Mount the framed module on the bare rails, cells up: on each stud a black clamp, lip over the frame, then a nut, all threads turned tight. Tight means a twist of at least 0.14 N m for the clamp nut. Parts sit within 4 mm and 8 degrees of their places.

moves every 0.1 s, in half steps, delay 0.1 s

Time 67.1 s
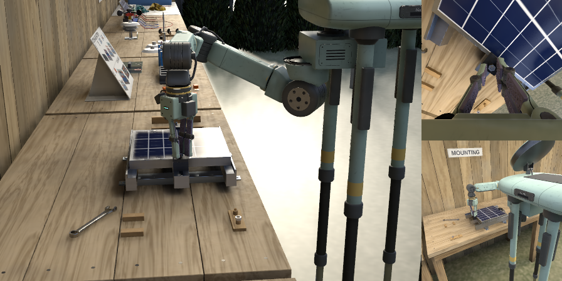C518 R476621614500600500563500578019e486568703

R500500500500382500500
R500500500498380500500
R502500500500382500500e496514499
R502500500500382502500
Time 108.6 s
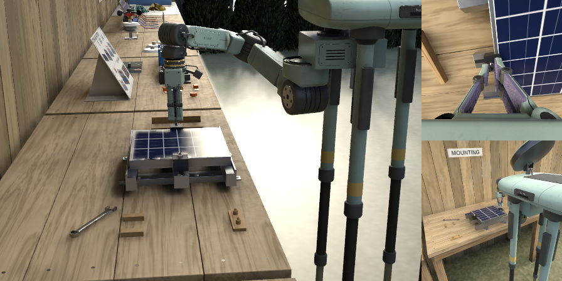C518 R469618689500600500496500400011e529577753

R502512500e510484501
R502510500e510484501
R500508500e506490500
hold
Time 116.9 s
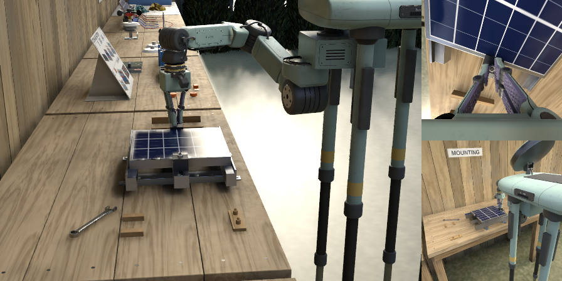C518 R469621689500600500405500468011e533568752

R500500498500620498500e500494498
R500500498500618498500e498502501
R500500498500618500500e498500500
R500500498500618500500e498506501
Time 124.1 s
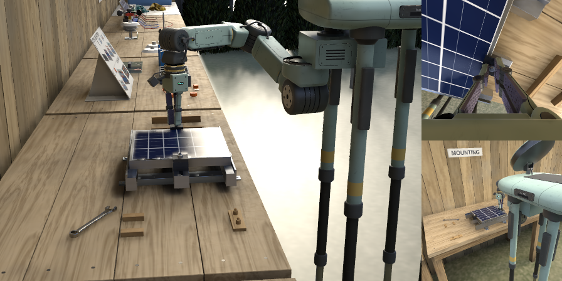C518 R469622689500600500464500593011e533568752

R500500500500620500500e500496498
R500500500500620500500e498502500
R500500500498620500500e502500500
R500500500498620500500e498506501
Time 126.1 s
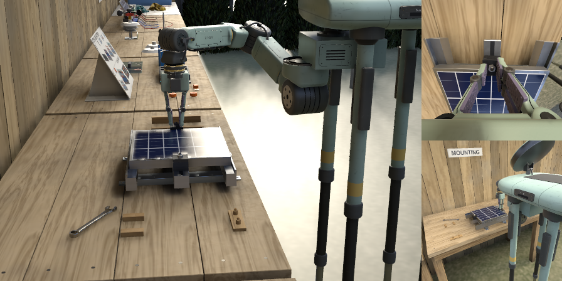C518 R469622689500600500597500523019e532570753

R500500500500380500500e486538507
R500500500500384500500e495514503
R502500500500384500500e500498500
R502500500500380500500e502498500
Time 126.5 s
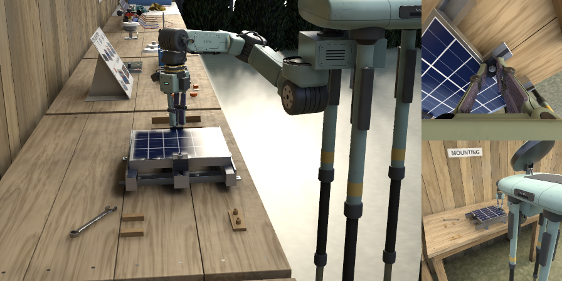C518 R469622689500600500546500589019e529577754

R500500500500380500500e502498500
R500500500500384500500e500500500
R500498500500382500500e500498500
R502500500500380500500e500500500
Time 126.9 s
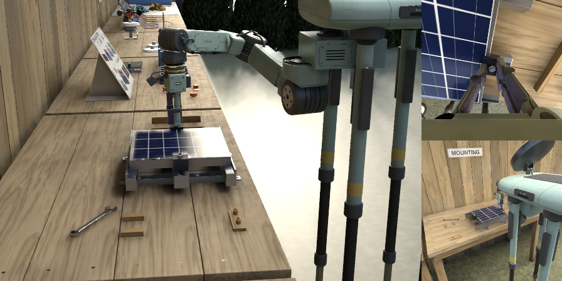C518 R469622689500600500462500592019e529577754

R500500500500384500500e500500500
R500500502500384500500e502500500
R500500502500380500500e502498500
R500500502498380500500e502498500
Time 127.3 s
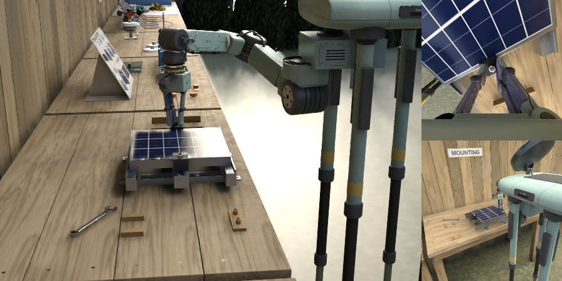C518 R469622689500600500405500530019e529577754

R500500500498382500500e501502502
R500500500500382500500e501502502
R500500500500380502500e502500500
R500500500500380500500e500500500
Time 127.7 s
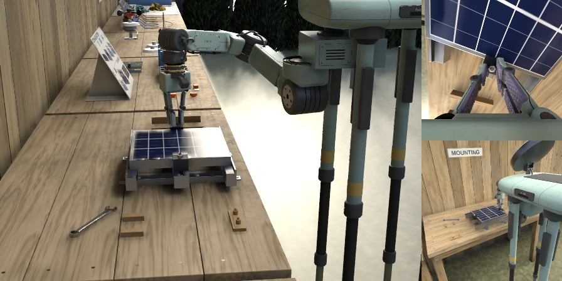C518 R469622689500600500416500446019e530577754

R500500500500382500500e500500500
R498500500500380500500e500498500
R500500500500382500500
R500500500500392500481
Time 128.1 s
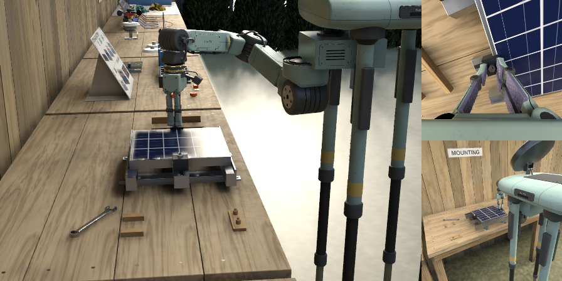C518 R469622689500600500488500401019e530577754

R498502500500430500500
R498500500500474500500
hold
hold
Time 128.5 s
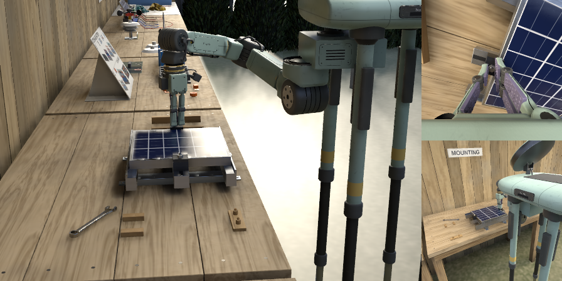C518 R469622689500600500539500408012e527582754

hold
hold
hold
R500498500500508500500
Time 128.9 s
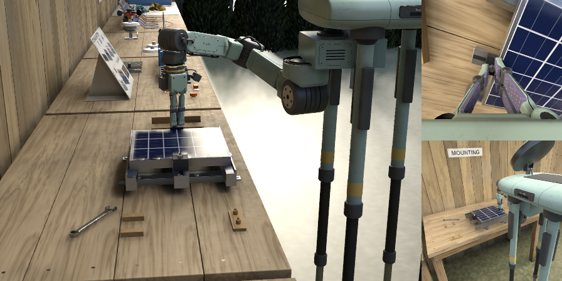C518 R469622689500600500539500408011e527582754

R500498500500548500500
R500500500500592500500e517462498
R500500500500614500500
R500500500500618500500
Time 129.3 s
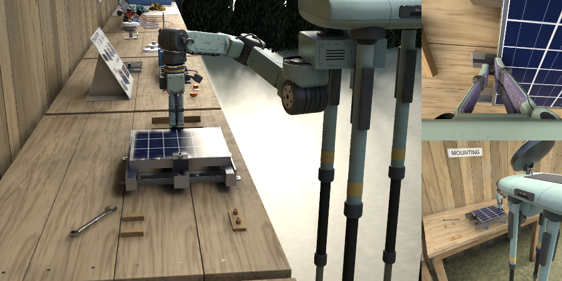C518 R469622689500600500517500401011e529578754

R500500500500616500500
R500500500500620500500
R500500498500618500500e508476494
R500500498500620500500e500500500
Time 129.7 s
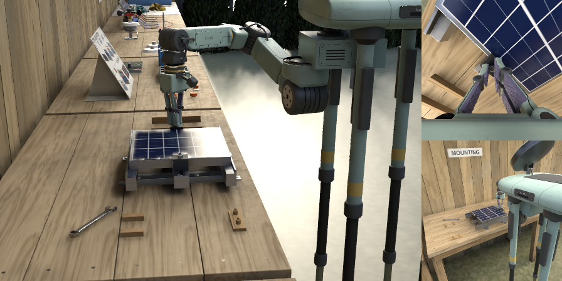C518 R469622689500600500436500423011e533569752

R500500498500618500500e498502500
R500500498500618498500e496506501
R500500500500618498500e500494498
R500500500500618500500e499498498
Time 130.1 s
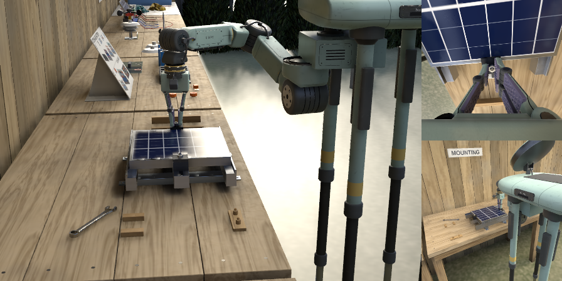C518 R469622689500600500401500511011e533568752

R500500500500616500500e500496498
R500500500500618500500e496504499
R498500500500620498500e496504501
R498500500500618498500e500502502
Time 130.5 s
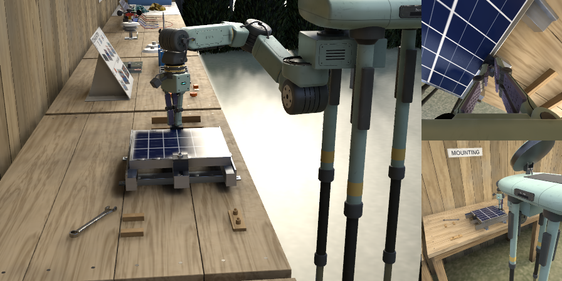C518 R469622689500600500444500583011e533568752

R500500500500618500500e500496498
R500500500500620500500e499494496
R500500500500616500500e498504500
R500500500500616500500e499498498
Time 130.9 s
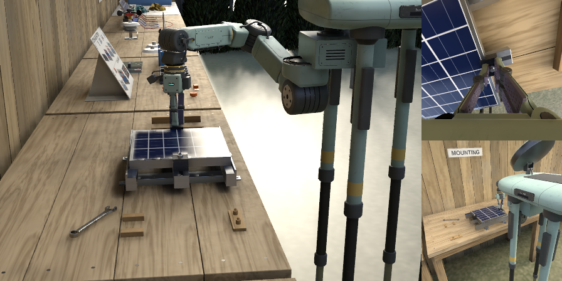C518 R469622689500600500529500596011e533568752

R500500500500616498500e496504501
R500500500500620498500e500494498
R500500500500618500500e500500500
R500500500500610500500e503492497
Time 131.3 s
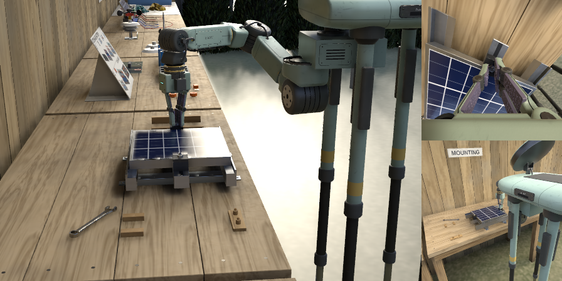C518 R469622689500600500592500540011e533568752

R500500500500570500500
R500500500500528500500
hold
hold
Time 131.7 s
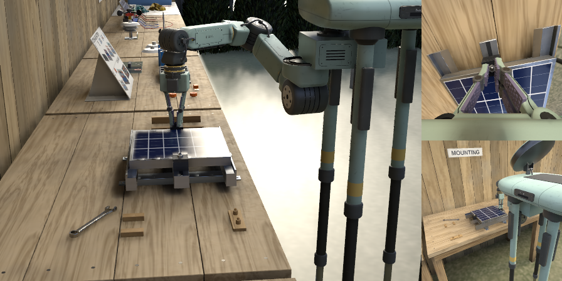C518 R469622689500600500599500488011e534566752

R500500500500498500510
R500500500500498500508
R500500500500500500500
hold
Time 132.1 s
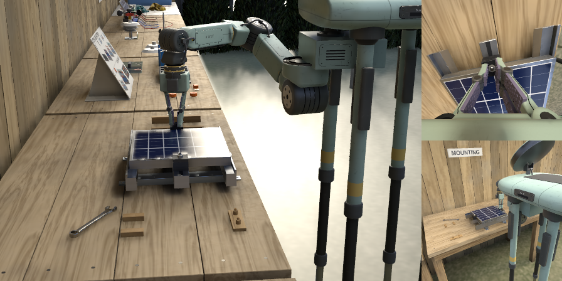C518 R469622689500600500599500488016e534566752

R500498500500492500500
R500498500500452500500
R500498500500408500500
R500500500500386500500
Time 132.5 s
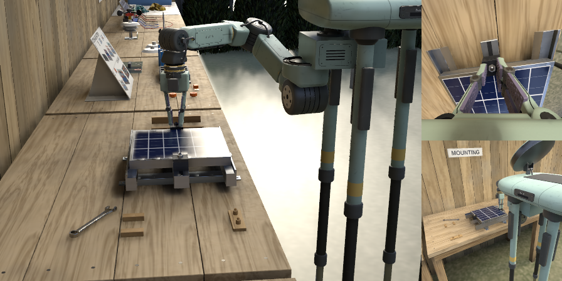C518 R469622689500600500600500503019e533567752

R500500500500382500500e477554509
R500500498500382500500e483534504
R500500498500380500500e492512500
R500500500500382500500e500498500
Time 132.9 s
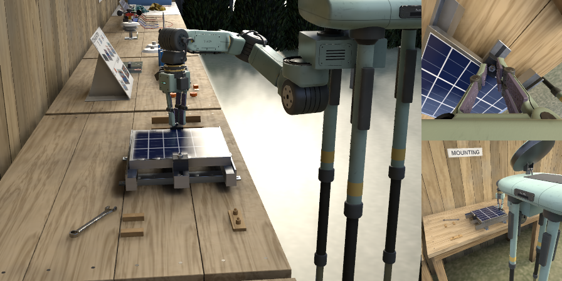C518 R469622689500600499564500577019e529577754

R502500500500382500500e500500500
R502500500500382500500e502500500
R500500500500382502500e502500500
R500500500500382502500e502498500
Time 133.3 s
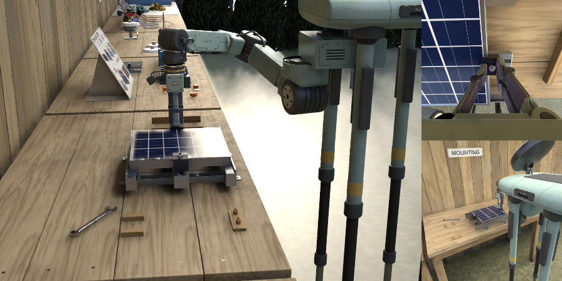C518 R469622689500600500482500598019e529577754

R500500500500382500500e500498500
R500500502500384500500e500500500
R500500502500382500500e500500500
R501500502500380500500e502500500
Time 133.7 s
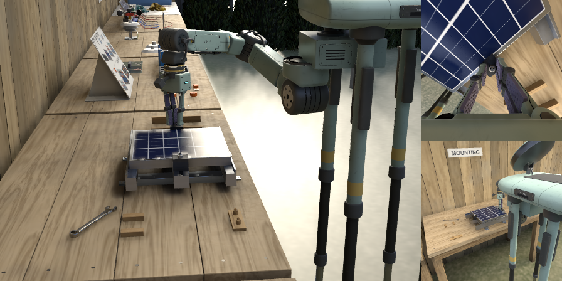C518 R469622689500600500414500550019e529577754

R502500500500380500500e500502500
R500500500500382500500e500500500
R498500500500384500500e498500500
R500500500500384500500e500500500
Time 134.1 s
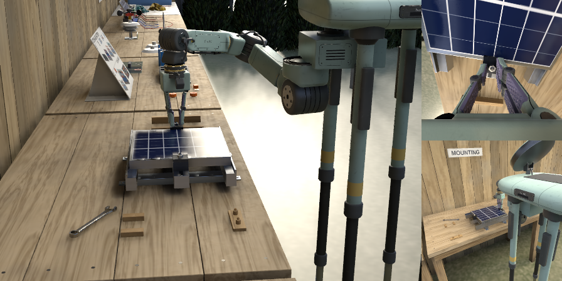C518 R469622689500600500406500465019e530577754

R500500500500380500500e500500500
R500500502500380500500e502498500
R498500501500380500500e500498500
R498500500500382500500
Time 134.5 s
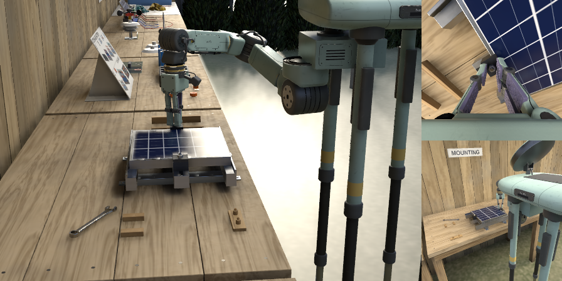C518 R469622689500600500467500406019e530577754

R500500500500392500481
R500500500498430500500
R500500500500472500500
hold
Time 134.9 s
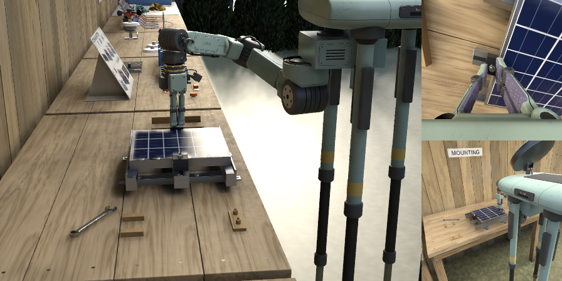C518 R469622689500600500537500407014e528582754

hold
hold
hold
hold
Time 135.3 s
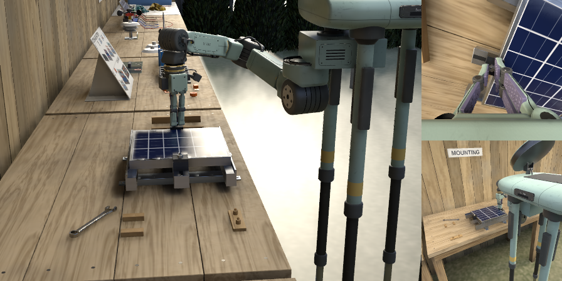C518 R469622689500600500540500408012e527582754

R500500500500508500500
R500500500500550500500e511476499
R500500500500592500500
R500500500500614500500
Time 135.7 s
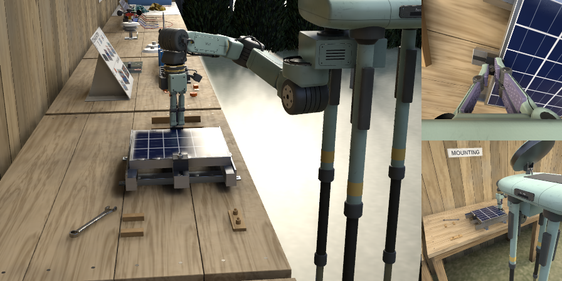C518 R469622689500600500526500403011e528580754

R500500500500618500500
R500500500500618500500e519448490
R500500500500618500500e517456492
R500500500500620500500e507480496
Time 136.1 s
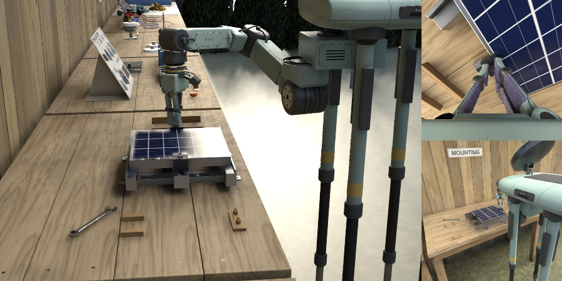C518 R469622689500600500445500417011e532570753

R500500500500620500500e500502500
R500500500500618500500e500502500
R500500500500616500500e494506499
R500500500500620498500e500494498
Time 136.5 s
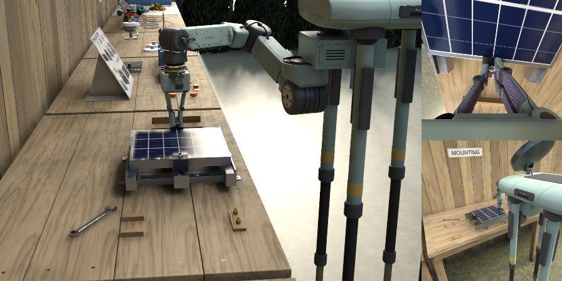C518 R469622689500600500401500489011e533568752

R500500500500618498500e500498500
R500500500500620500500e500496498
R498500500500618500500e496502499
R498500500500620500500e498504501
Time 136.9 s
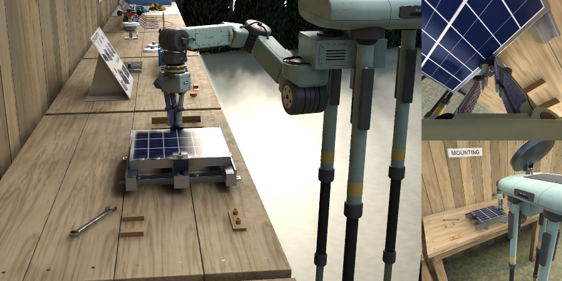C518 R469622689500600500428500569011e533568752

R498500500500618500500e498502500
R498500500500620500500e500496498
R498500500500618500500e500494498
R500500500500620500500e498504501
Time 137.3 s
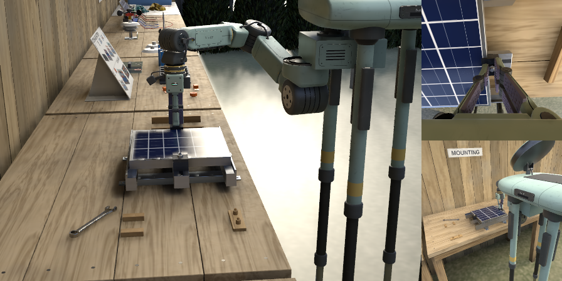C518 R469622689500600500506500600011e533568752

R500500500500616500500e500500500
R500500500500616500500e496504499
R500500500500618500500e502494499
R500500500500622500500e500500500
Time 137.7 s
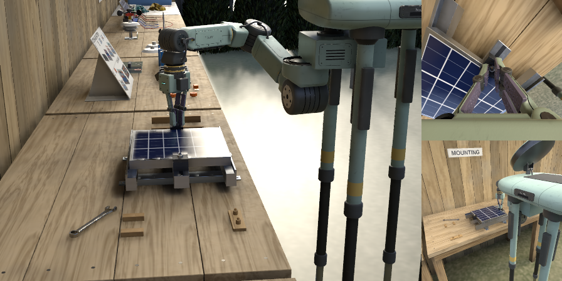C518 R469622689500600500580500560011e533568752

R500500500500612500500
R500500500498572500500e505488497
R500500500498530500500
hold
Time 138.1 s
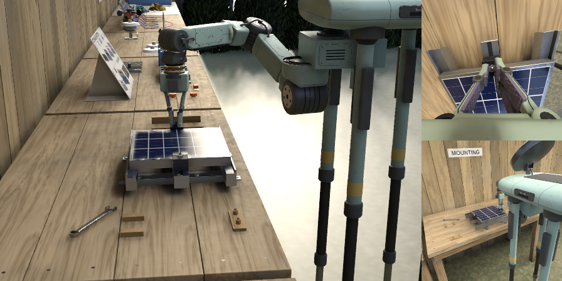C518 R469622689500600500600500492011e534566752

hold
R500500500500504500510
hold
hold
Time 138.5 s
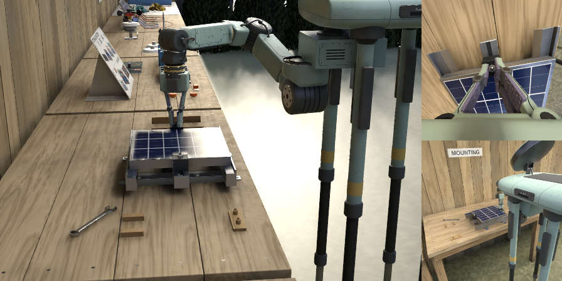C518 R469622689500600500599500489013e534566752

hold
R500498500
R500494500
R500486500
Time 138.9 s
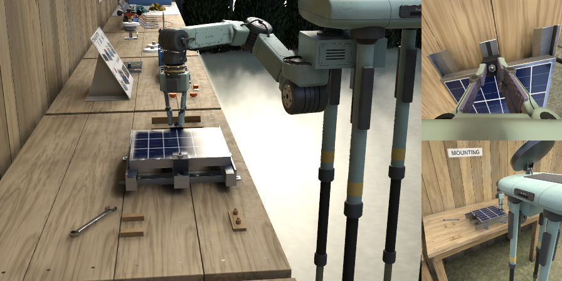C518 R469622689500600500599500488021e534566752

R500474500
R500458500500500500524
R500440500
R500428500
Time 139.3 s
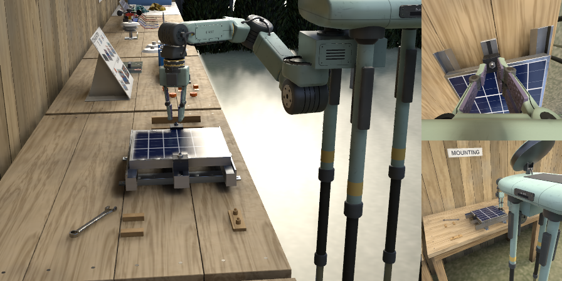C518 R469616689500600500599500488023e534564751

R500428498e495484488
R500440500e481510495
R498458500e480514499
R500474502
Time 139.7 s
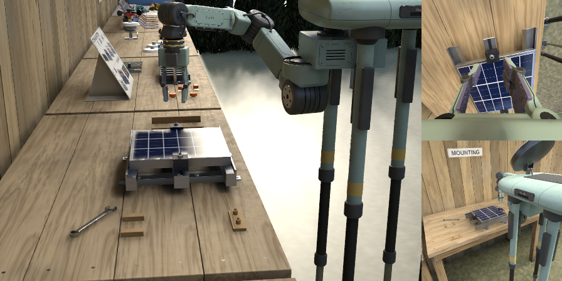C518 R469602689500600500599500488045e533561749

R500488500
hold
hold
hold
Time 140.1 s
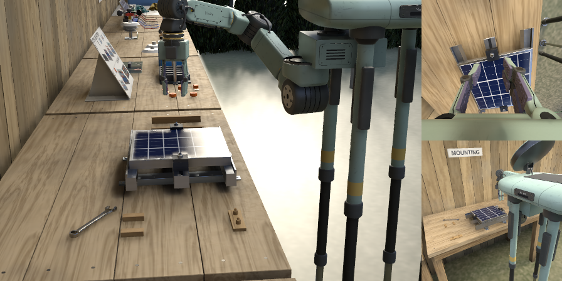C518 R469598689500600500599500488045e532561749

hold
hold
hold
hold
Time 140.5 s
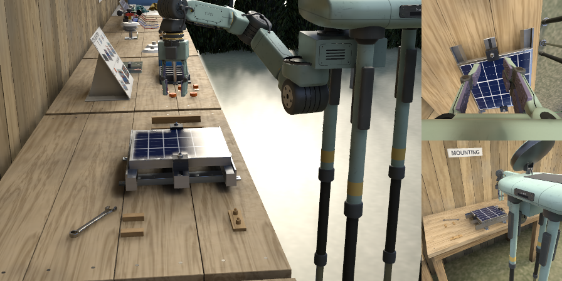C518 R469598689500600500599500488045e532561749

hold
hold
hold
hold
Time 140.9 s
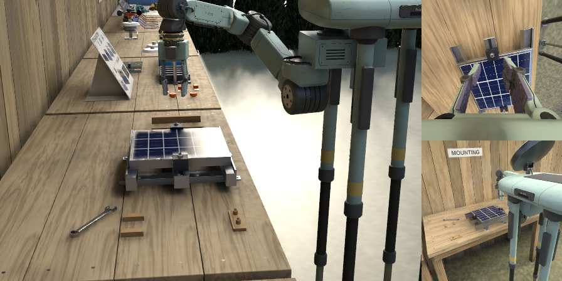C518 R469598689500600500599500488045e532561749

done
